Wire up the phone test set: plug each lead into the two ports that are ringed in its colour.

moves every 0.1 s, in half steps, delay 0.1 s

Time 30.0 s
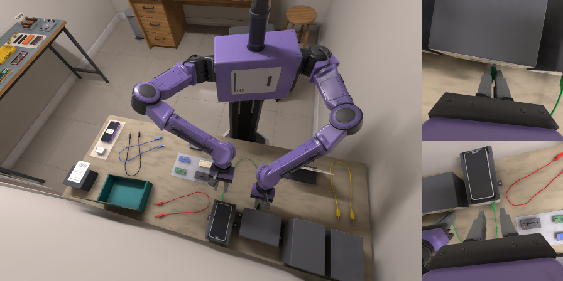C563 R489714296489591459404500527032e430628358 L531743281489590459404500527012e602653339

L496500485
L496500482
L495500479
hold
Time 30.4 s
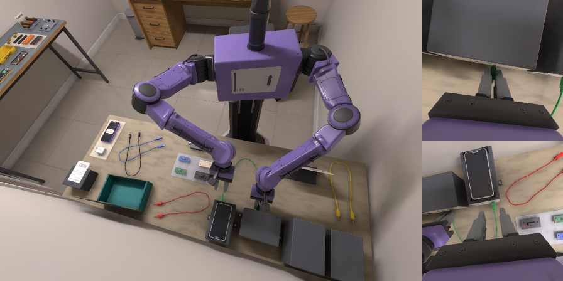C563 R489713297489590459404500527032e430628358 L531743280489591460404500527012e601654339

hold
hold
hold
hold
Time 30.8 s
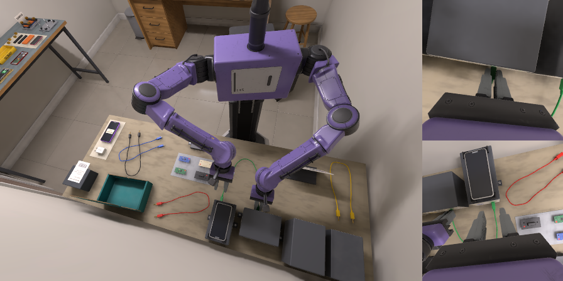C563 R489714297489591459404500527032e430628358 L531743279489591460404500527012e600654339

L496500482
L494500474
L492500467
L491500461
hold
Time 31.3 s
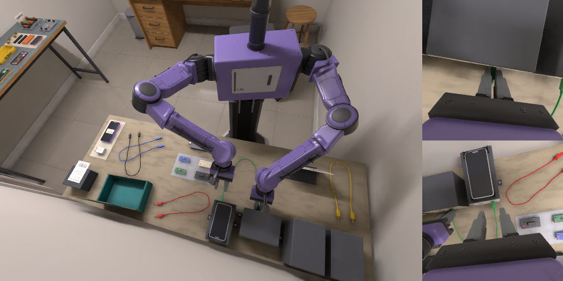C563 R490713298489590459404500527032e431628358 L531743279489592461404500527012e599655339

hold
R494508488 L493500475
L497500488
L498500496
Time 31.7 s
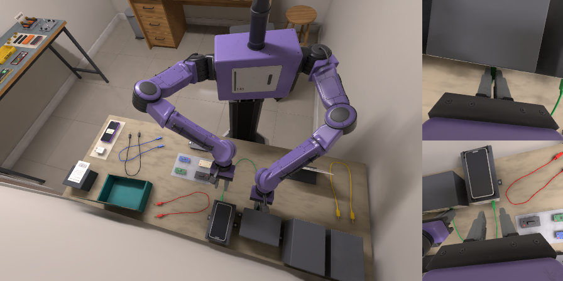C563 R490713297489590459404500527032e430628358 L531743279490592461404500527012e599654339

R497504493 L500500503
L502500504
hold
hold
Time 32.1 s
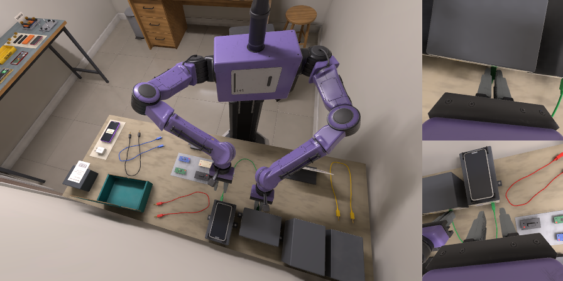C563 R489714296489591459404500527032e430628358 L531743279488590459404500527012e601653339

hold
L500500503500500500520
hold
hold
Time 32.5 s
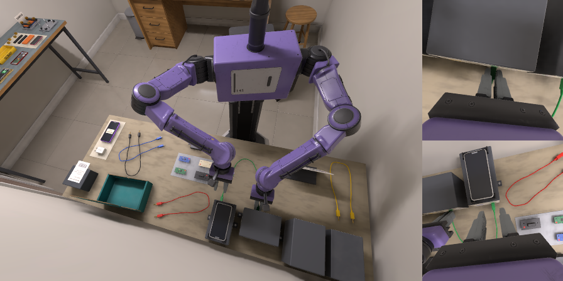C563 R489714296489591459404500527032e430628358 L531743280488590459404500527032e602653339

hold
R502488501 L500488503
R502466504 L503468507
R501434508500506500500 L503440512
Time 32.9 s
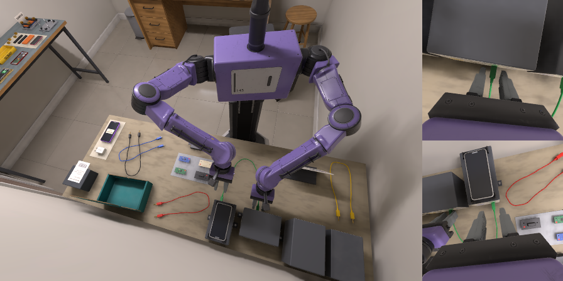C563 R489713296489591459404500527032e430628358 L531743280488590459404500527032e602653339

R498404516500516500500 L506414519
R495386524500526500500 L499394514500502500500
R491380530502534501500 L489384505500506500500
R487380532502542501500 L477382494500512500500
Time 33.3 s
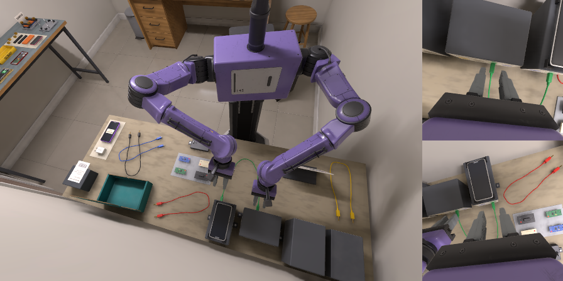C563 R489697299485591460407501536032e429619364 L531727282488590458404500528032e606642341

R485382534503544500500 L469382485499518502500
R485384534503546500500 L464382481499520502500
R485384534503546500500 L462382480497520500500
R487384535502546501500 L463384483497520500500
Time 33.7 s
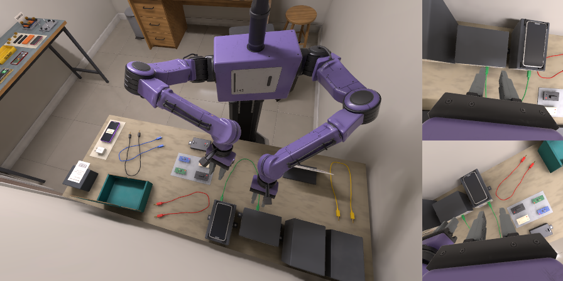C563 R486677305476591466419501558032e431610369 L526707280483590459407499537032e606634342

R487388535500544500500 L464390484497518500500
R489402532500540500500 L469404485499516502500
R491422523502532501500 L475426490499514502500
R494450515502520501500 L483452493
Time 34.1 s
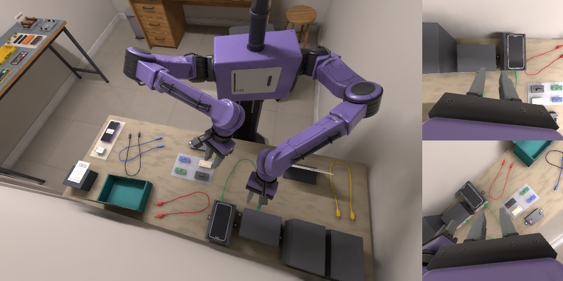C563 R484658310469591473436501577032e434602375 L520689277479589460412500547032e602628343

R498474506502510501500
hold
hold
hold
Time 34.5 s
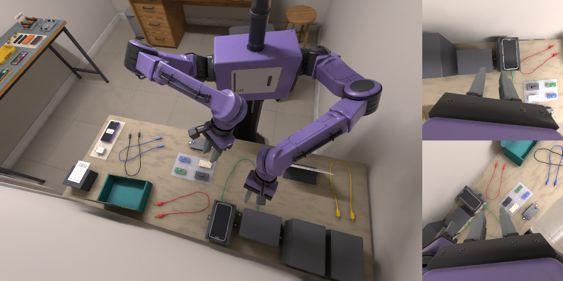C563 R484654312467591476441500581032e435601376 L519684277477589461413500549032e602627343

hold
B503500504
B513500516
L501500498 B528501536
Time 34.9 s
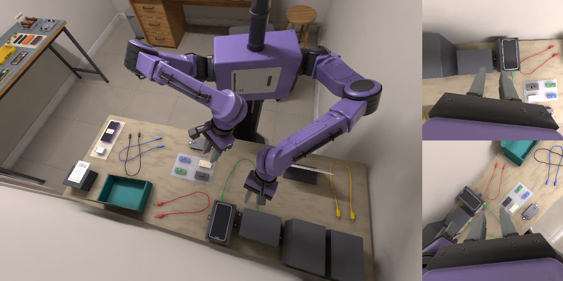C563 R484653311467591475441500580032e436601373 L519684276478589460413500548032e602628342

L504504491500500500500 B541502558
R507506483 B550504572
L512508487 B554505576
R510500497 B554505574
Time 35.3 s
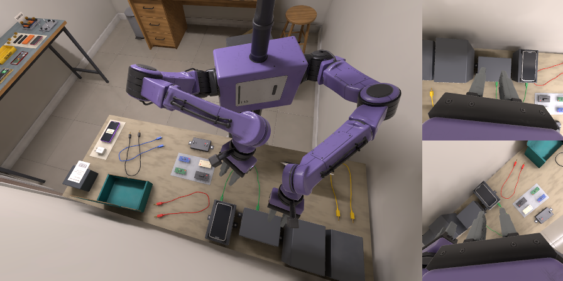C563 R506654283472591471428500569032e448601339 L547685255485589457406500533032e617627336

B549504565
L497494510 B539503551
B525502534
R493498507 L493496507 B510502517
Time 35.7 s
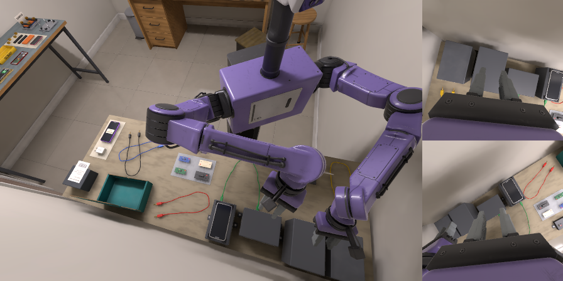C563 R530654264476591467418499558032e463601311 L575685243491589455402499519032e631627334

B502502513
B499502523
B500502541
L507502497 B500502556
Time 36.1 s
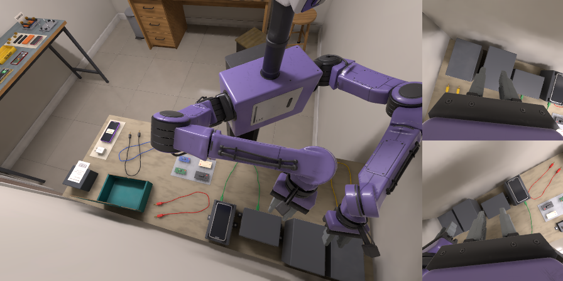C563 R537653265479591465414500552032e469601305 L583684247495589454401500512032e635627340

R512502494 B501502566
B500502570
L502498504 B500502568
B500502560
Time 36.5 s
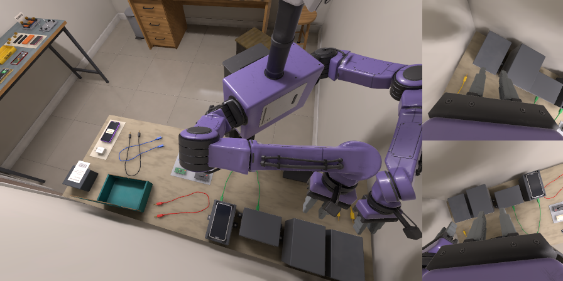C563 R561654266485591462407500537032e483601296 L610685255502589454400500494032e642627354

L495496504 B500502548
L497500498 B499502532
R498502496 B499502515
R495502496 L494502495
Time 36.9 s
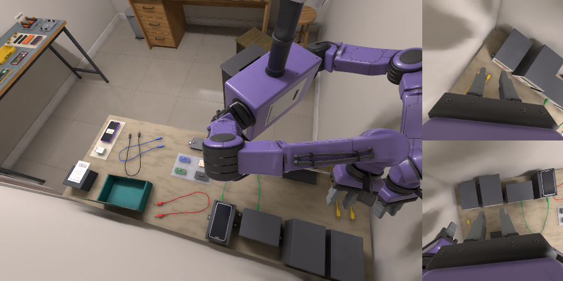C563 R577654271490591460403500524032e498601289 L626684266508589455402500482032e647627371

hold
L496498499
hold
hold
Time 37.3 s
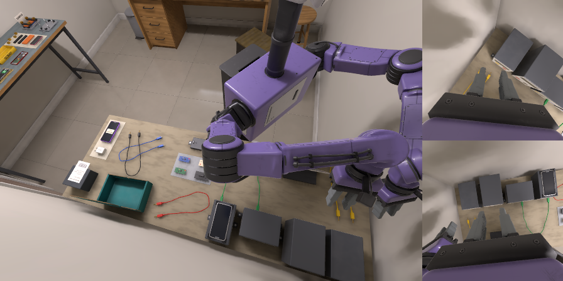C563 R576654270490591460403500525032e498601289 L625684266508589455402500482032e646627370

hold
hold
hold
R504522501 L503486510500502500500 B500500500
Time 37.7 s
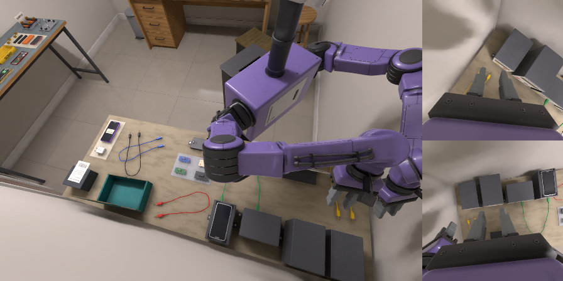C563 R576654270490591460403500525032e498601289 L625684266508589455402500482032e646627370

R513548502 L509472521
R524582505497500500500 L517454534500506500500
R530604507 L520444544502506501500
R533620509496498502500 L523434551503508500500
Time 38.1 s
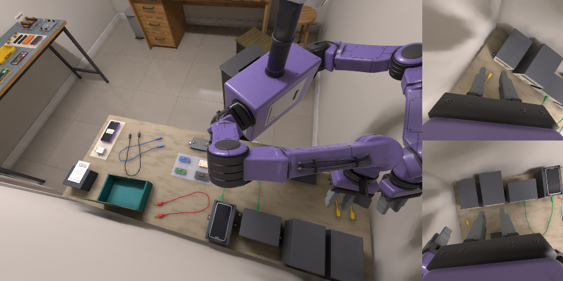C563 R578663270490591459403500525032e500603287 L627679270507589455401500484032e648625373

R533626509497498500500 L523432554503508500500
R537626507497498500500 L523430554503508500500
R541626508 L523428554502508501500
R552620510498498499500 L523428554502508501500
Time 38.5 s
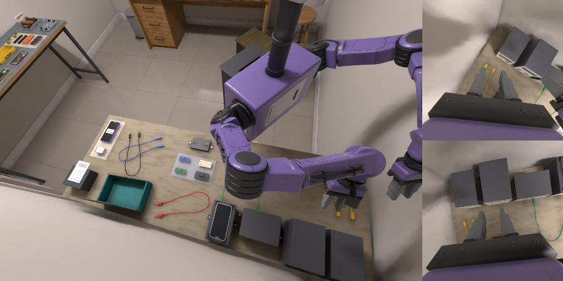C563 R584684272489590458403499524032e510610282 L631668279505589455401500489032e652620382

R565614512 L526430553503510500500
R581604514 L521438550503516500500
R592594517 L517448544503522500500
R600586518501500498500 L509464536503526500500
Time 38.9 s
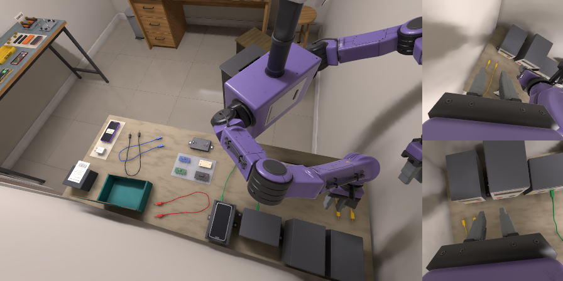C563 R596704274489590457403499524032e524620280 L635656288502590456400500496032e654616392

R605582519 L506478526503528500500
R606582517502500497500 L502488518503528500500
R600586515 L499494512503526500500
R582594512502500497500 L499498509502522501500
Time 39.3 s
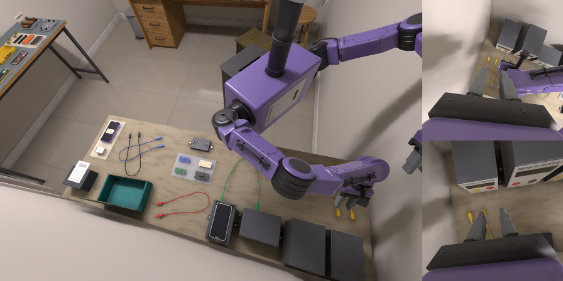C563 R615720277489590458403499524032e546636286 L636652292494590457401501514032e656616397

R562598510 L498500506502516501500
R535588506
R518568503
R506540499
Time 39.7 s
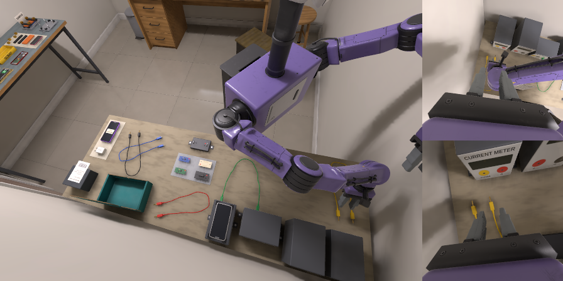C563 R623736279489591459403500524032e554649292 L636652293491591459402500521032e657617397

hold
hold
hold
R501516496500494500500
R500532490500490500500
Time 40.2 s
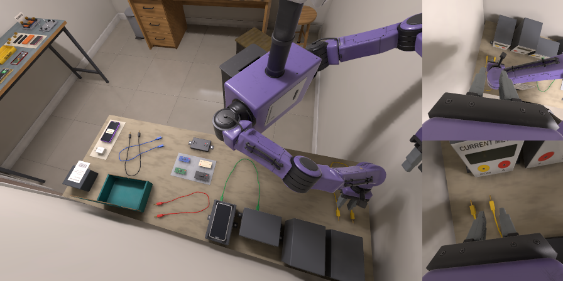C563 R623738278490591459403500524032e554650292 L635652293491591459402500521032e657617397

R496548485502488501500
R497552480500490500500
R496550478500492500500
R495546479
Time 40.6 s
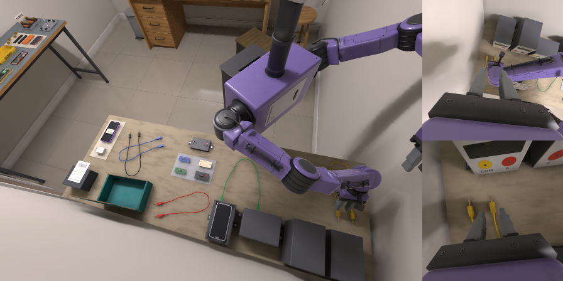C563 R623746276492591458402500518032e554656292 L636652293491591459402500521032e657617397

R496536485
R497526490
hold
hold
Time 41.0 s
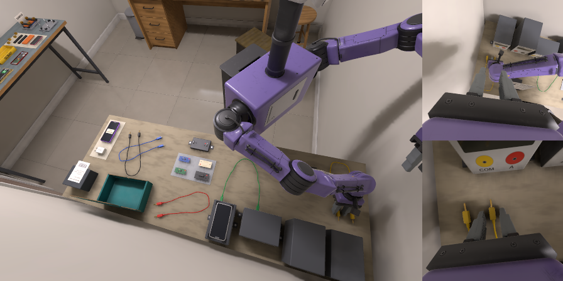C563 R623752273493591458401500516031e554660292 L636652293491591459402500521032e657617397

hold
R500504500500500500468
hold
hold
